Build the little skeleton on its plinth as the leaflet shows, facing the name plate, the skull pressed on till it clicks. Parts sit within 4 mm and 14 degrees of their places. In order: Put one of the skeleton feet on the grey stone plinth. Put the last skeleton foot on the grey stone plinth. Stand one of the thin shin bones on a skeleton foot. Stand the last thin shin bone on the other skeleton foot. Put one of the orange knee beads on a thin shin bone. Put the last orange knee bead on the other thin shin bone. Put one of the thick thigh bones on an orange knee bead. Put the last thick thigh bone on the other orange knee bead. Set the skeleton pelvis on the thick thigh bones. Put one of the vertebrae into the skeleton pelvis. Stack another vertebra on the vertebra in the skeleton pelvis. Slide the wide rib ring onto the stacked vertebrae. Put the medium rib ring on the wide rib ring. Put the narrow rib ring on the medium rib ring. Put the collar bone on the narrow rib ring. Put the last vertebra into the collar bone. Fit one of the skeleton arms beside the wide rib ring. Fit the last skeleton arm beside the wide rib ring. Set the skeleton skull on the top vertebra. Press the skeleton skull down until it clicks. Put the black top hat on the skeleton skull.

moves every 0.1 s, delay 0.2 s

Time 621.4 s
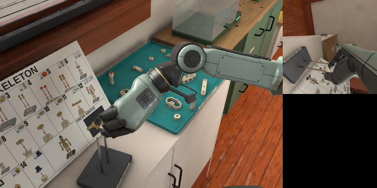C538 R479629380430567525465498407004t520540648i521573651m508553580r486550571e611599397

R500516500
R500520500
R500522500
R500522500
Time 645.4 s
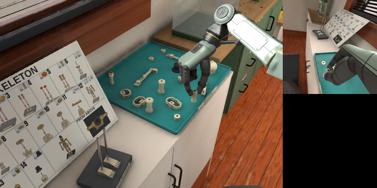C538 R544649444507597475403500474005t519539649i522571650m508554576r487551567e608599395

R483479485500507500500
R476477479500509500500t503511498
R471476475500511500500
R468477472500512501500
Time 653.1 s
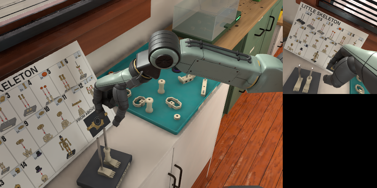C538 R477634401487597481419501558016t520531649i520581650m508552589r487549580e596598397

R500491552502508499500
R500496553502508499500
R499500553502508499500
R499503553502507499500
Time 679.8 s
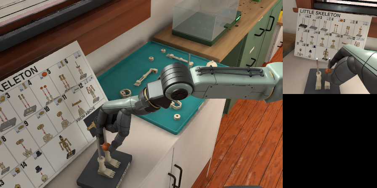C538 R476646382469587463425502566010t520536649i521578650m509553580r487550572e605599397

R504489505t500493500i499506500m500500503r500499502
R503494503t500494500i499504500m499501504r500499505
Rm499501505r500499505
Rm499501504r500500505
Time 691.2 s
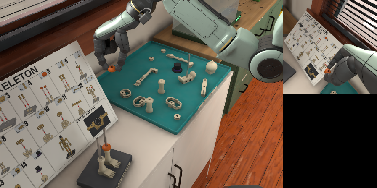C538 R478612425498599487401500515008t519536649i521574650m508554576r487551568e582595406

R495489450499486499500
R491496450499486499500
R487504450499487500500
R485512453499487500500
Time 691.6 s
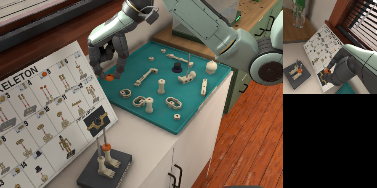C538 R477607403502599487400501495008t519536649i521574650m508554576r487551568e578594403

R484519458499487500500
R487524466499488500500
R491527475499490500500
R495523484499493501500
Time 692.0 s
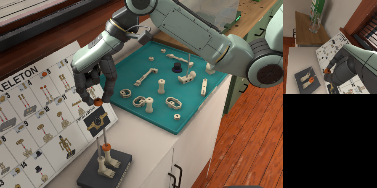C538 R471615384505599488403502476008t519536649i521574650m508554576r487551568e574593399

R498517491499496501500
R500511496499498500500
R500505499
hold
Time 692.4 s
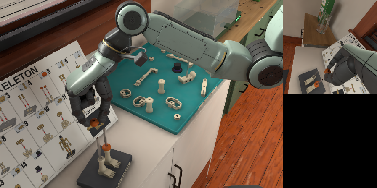C538 R470623379506599487405502468008t519536649i521574650m508554576r487551568e575593398

hold
hold
R502500495
R504501489
R505503486499499501500
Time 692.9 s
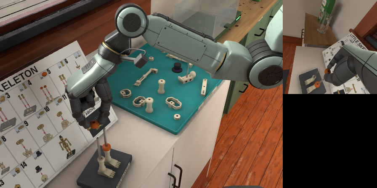C538 R469623379506599487405501468008t519536649i521574650m508554576r487551568e575594398

R505503487
R503503492
R501503496
R500504498
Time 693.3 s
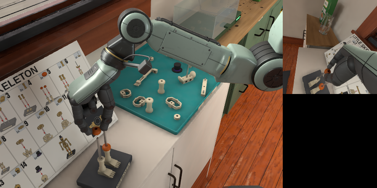C538 R471624374505599486405500467008t519536649i521574650m508554576r487551568e577594397

R500504499
R501505500
R501505500
R500504500
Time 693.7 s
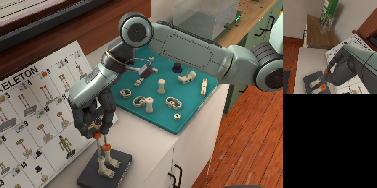C538 R472626373505599486405500467008t519536649i521574650m508554576r487551568e578595397

R500503500
R500502500
R500501500
hold
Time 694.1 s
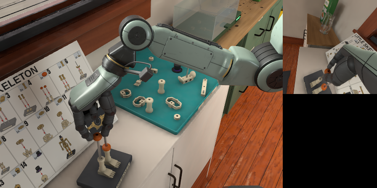C538 R472628373505599486405500467008t519536649i521574650m508554576r487551568e578595397

hold
R500505500
R500510500
R500516500
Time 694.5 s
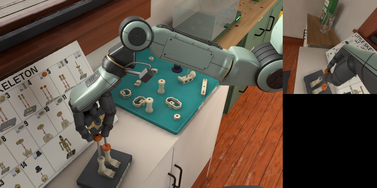C538 R472629373505599486405500467008t519536649i521574650m508554576r487551568e579595397

R500520500
R500522500t502510497i501491497r500501500
R500522500
R500522500
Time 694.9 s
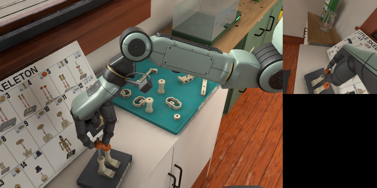C538 R472637373506599486405501467008t519536649i521573650m508554576r487551567e580595397

R500520500
R500515500
R501509500
R501504500
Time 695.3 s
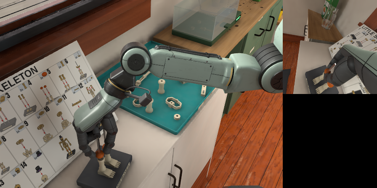C538 R472646373505599486405501467008t520536648i521574650m508554576r487551567e581595397

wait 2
Rt501507498i501493498
R500499500t500502500i500498500
R500498500t500499500i500501500
R500498501
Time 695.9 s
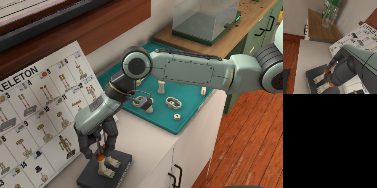C538 R472647373505599486405500467009t520536648i521574650m508554576r487551567e582596397

R500496501t500499500
R500493500i500501500
R500488500t500497500i499503500
R500484500t500494500i499508500m500499503r500499503
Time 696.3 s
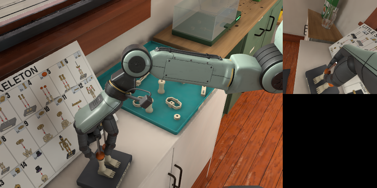C538 R472645373505599486405500467011t520534649i521576650m508554576r487551567e581596397

R500482500t500495500i499506500m500500505r500497507
R500481500t500498500m500497507r500497508
R500485500m500499508r500498508
R500490500m500500505r500500505
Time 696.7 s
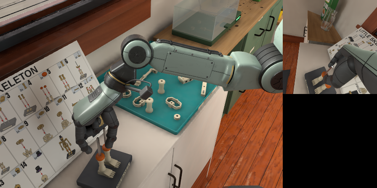C538 R472637373505599486405500468019t519529649i520583650m508552581r487549574e581595397

R499494500m500501505r500500504
R499498500
Rm500500503
Rm500501502
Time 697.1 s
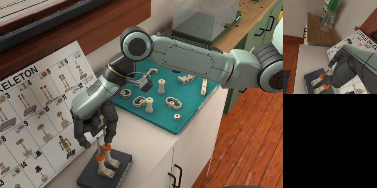C538 R472634373505599486405500467018t520530649i520583650m508552587r487548579e580595397

R501499500t500499500i500501500
R502494503t500497500i500502500
R504488507500499500500
R508483517500498500500
R514481527500498500500
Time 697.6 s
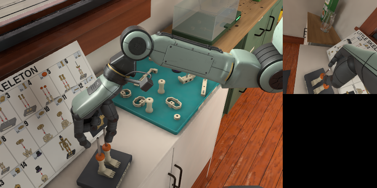C538 R472632374505599486406500467021t519528649i520584650m508553589r487548580e580595397

R519482536500497500500
R523485543500497499500
R524490546500497499500
R524496547500496499500
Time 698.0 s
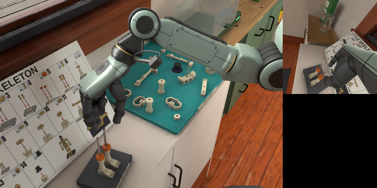C538 R479625387505599486407500464023t519527649i520584650m508553589r487548580e584596401

R525502548501496499500
R525507548501497499500
R525512547501497499500
R524517546500496500500
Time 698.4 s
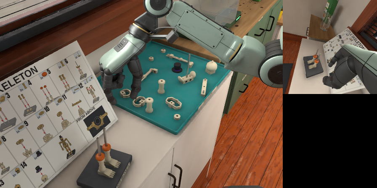C538 R490623408506599486409500459023t519527649i520584650m508553589r487548580e588597405

R523521545500496500500
R522525543501497499500
R520528540501497499500
R519530537501496499500
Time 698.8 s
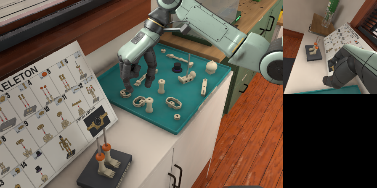C538 R500631428506599486411499454023t519527649i520584650m508553589r487548580e590597408

R516529530501497500500
R512526523501498500500
R507520514
R503514506501499499500
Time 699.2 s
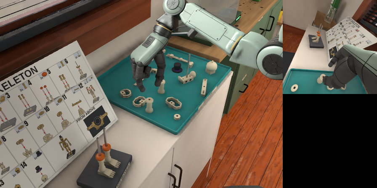C538 R508644443507599487413499450023t519527649i520584650m508553589r487548580e590596412

R501508502
R500502500501500500500
hold
hold
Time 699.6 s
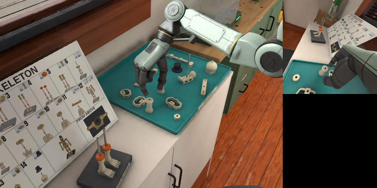C538 R509649446508599487414500449023t519527649i520584650m508553589r487548580e590596413

R496503494
R492506489
R493512489
R495516492
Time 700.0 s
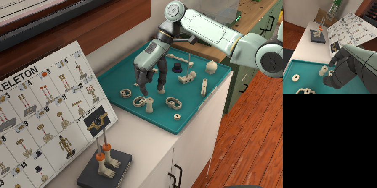C538 R508650444507599488414500449023t519527649i520584650m508553589r487548580e590596412

R497515495
R499511499
hold
R500501500
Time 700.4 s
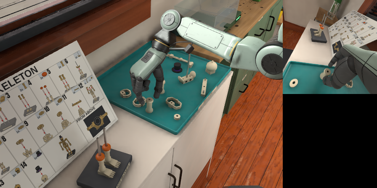C538 R506656441508599488414500449023t519527649i520584650m508553589r487548580e590596412

hold
hold
Rt500503500i500497500
Rt500506500i500493500
hold
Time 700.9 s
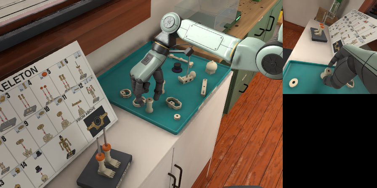C538 R506657441507599488414500449022t519527649i520584650m508553589r487548580e590596412

Rt500505500i501493500
Rt500504500i501493500
Rt500504500i501493500
Rt500501499i500497499
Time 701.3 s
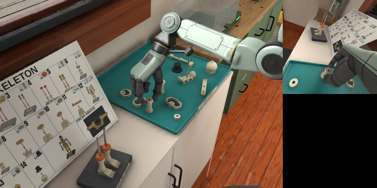C538 R506657441507599488414500449012t520533649i521576651m508553589r487548580e590596412

Rt501506499i501494498m500500499r500500498
Rt501510497i501491496m500500496r500500496
Rt501511497i501490497
R500499500t501512497i502490497m500500496r500500496
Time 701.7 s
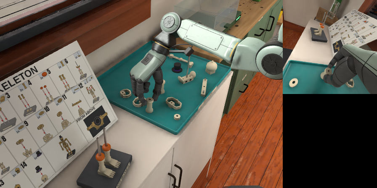C538 R506657441507599488414500449011t520533649i521574650m508553588r487548578e590596412

R500495500m500500496r500500497
R500490500m500500496r500500497
R500485500i501489497m500500496r500501497
R500483500
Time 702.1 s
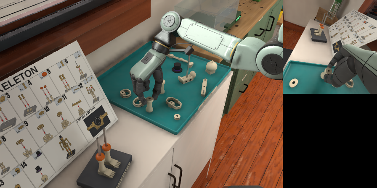C538 R506655441507599488414500449010t519534648i522574650m508553583r487548574e590596411

R500485500m500500496r500501497
R500490500
R500495500m500500497r500501497
Rm500501497
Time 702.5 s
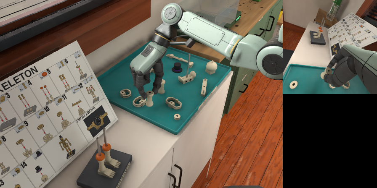C538 R506649441507599488414500449010t519534648i521574650m508553578r487549570e590596411

hold
Rr500502499
R500499500
R499494498500502500500
R498488495500504500500
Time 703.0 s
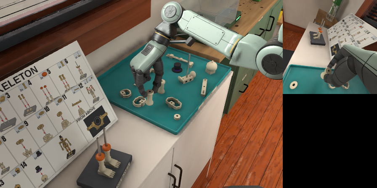C538 R506648441507599488414500449011t519534648i521574650m508554575r487551568e590596412

R495483489500507500500
R490478483500510500500
R486474476500513500500
R484473470500514500500
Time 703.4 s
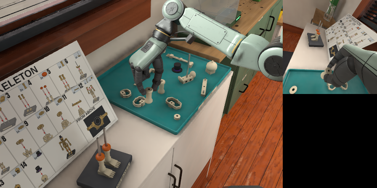C538 R504642437506599488410500457011t519534648i521574650m508554575r487552568e592597408

R482473466500515501500
R481473464500516501500
R480474463499516500500
R480476463499516500500
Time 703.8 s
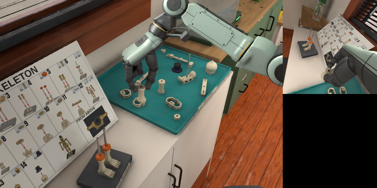C538 R496630424503599487402500478011t519534648i521574650m508554575r487552568e596598403

R480477463500516501500
R480479462500516501500
R480481462499516500500
R480483464499515500500
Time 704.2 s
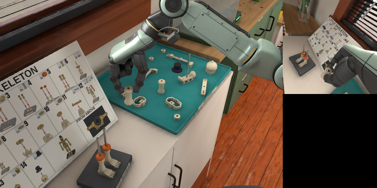C538 R488620407500599487400500502011t519534648i521574650m508554575r487552568e594598400

R482488468499512501500t502511498
R486494474499510501500
R491500483500507500500
R495503490500504500500
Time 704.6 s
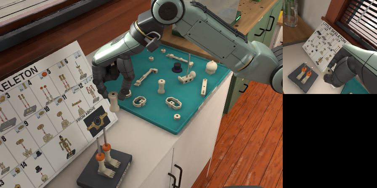C538 R479613392497599486403500523011t519534648i521574650m508554575r487552568e587597397

R498503495
hold
R500500501
R500500501500501500500
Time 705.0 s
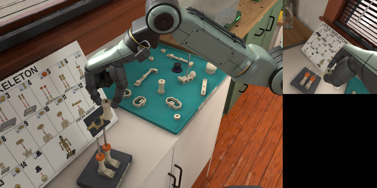C538 R477614388496599487404500529011t520534649i521574650m508554575r487552568e587597396

hold
hold
R498500494
R496501489
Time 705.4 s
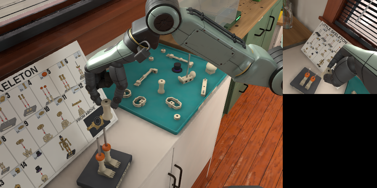C538 R477614388496599487405500530011t520534649i521574650m508554575r487552568e587597396

R496502487500500499500
R496503487
R497503491
R499503495
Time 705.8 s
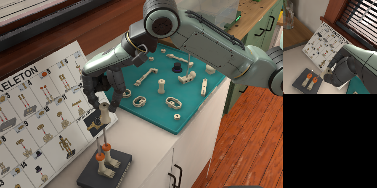C538 R476615383497599487405501530011t520534649i521574650m508554575r487552568e584596394

R500504499
R500505500
R500504500
R500504500
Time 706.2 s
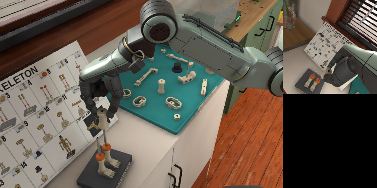C538 R475617381497599487405501530011t520534649i521574650m508554575r487552568e585596394

R500504500
R500504500
hold
hold
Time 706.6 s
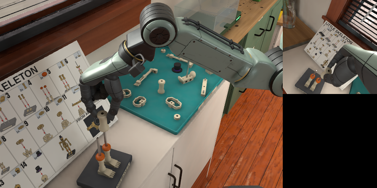C538 R475619381497599487405501530011t520534649i521574650m508554575r487552568e585596394

hold
R500504500
R500508500
R500513500
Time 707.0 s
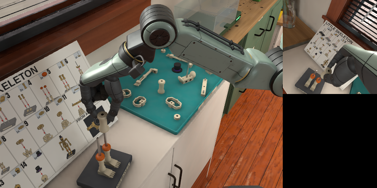C538 R475620381497599487405501530011t520534649i521574650m509554575r487552568e586596394

R500516500
R500518500
R501519500
R501518500
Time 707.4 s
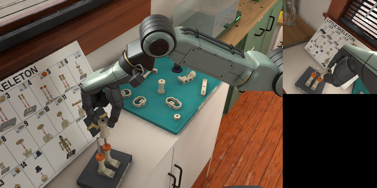C538 R475626381497599487404501530011t520534649i521574650m508554575r487552568e588597395

R500516500
R500512500
R500508500
hold
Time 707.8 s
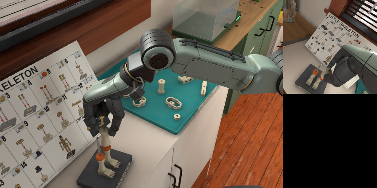C538 R475633381497599487405501530011t520534649i521574650m508554575r487552568e590597395

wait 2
Rt501505499i501495499
R500499500t499500500i500499500
R500498500t500499500i500501500
R500497501
R500494501t501499500i500501500
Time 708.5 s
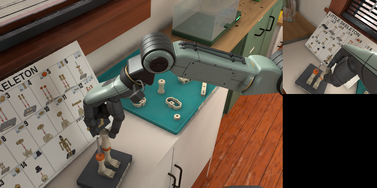C538 R475634381497599487405501530013t519533649i521575651m508554575r487552568e590597395

R501490502i500501500
R501487502t500495500i499505500m500500501r500500501
R500488502t500494500i499508500m500500502r500498505
R500492501t500496500m500498509r500499506
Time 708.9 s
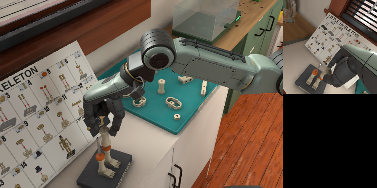C538 R475631382497599487405501530014t520532649i521577650m508554575r487552568e590597395

Rt500499500m500500507r500499506
Rt500501500m499500507r500499506
Rm499500503r500498505
R500499501m500500503r500498504
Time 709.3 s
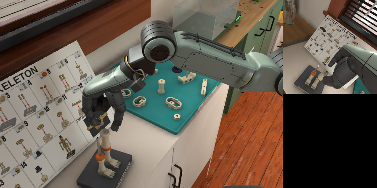C538 R475628382497599486405501530022t520527649i520585651m509553583r487551574e589597395

R502495505500498500500t500499500m500500503
R505491511500496500500r500500502
R510492521500494500500m500500503r500500501
R516495531500492500500
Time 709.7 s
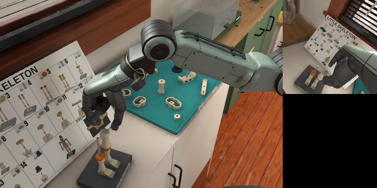C538 R476626384497599487404501528022t520528649i520585651m508553587r487548579e590597396

R521499540500490500500m500500502
R523502546500489500500
R524506548500488500500
R524507548500488500500
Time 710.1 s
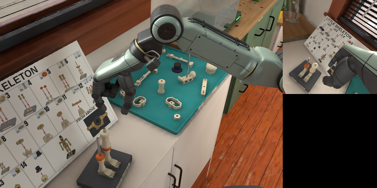C538 R484625399499599486401501514023t520527649i520585651m508553589r487548580e596598399

R524509547500488499500
R524510547501488499500
R524511548501488500500
R524512547500488499500
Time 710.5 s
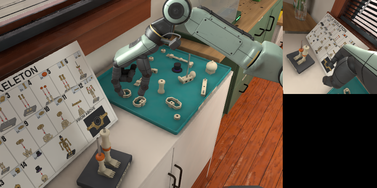C538 R494628420501599485400500496023t520527649i520585651m508553589r487548580e598598401

R523513547501488499500
R523514547501488499500
R524515546500488499500
R523515546501488500500
